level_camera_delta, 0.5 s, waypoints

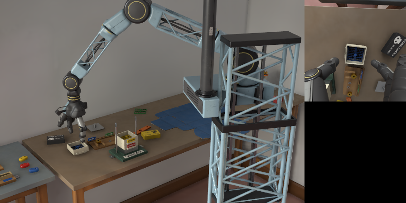R -375 982 1990, 0 100 0, -60 0 80, 94, tips 0 -60 176, 30 123 158, 0 57 178, -30 123 159. Base. Camera 1078, 0 38 93, 100 0 0

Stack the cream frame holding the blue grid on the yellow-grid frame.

R502562503501507501501t500500500i500503497m500500500r500503497 B500500500
